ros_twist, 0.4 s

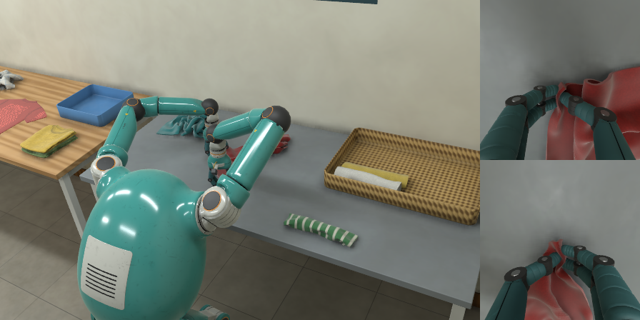R 397 -24 27, -1 1 -100, -34 94 2, 0, tips 0 -7 142, 12 9 145, -12 9 145. L 580 118 15, 1 -1 -100, 65 -76 1, 1, tips 0 8 143, 12 -9 145, -12 -10 145. Base. Camera -796 -928 1153, 68 46 -56, 50 -86 -10

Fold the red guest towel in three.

right_twist: {linear: {x: 0.007, y: -0.008, z: 0.021}, angular: {x: -0.01, y: 0.00, z: 0.12}}
right_gripper: {position: 0.000}
right_thumb: {thumb_x: 0.000, thumb_y: 0.000, thumb_z: 0.000}
right_index: {index_x: 0.000, index_y: 0.000, index_z: 0.000}
right_middle: {middle_x: 0.000, middle_y: 0.000, middle_z: 0.000}
left_twist: {linear: {x: -0.002, y: 0.001, z: 0.034}, angular: {x: 0.02, y: -0.01, z: 0.03}}
left_gripper: {position: 0.000}
left_thumb: {thumb_x: 0.000, thumb_y: 0.000, thumb_z: 0.000}
left_index: {index_x: 0.000, index_y: 0.000, index_z: 0.000}
left_middle: {middle_x: 0.000, middle_y: 0.000, middle_z: 0.000}
cmd_vel: {linear: {x: 0.000, y: 0.000}, angular: {z: 0.000}}
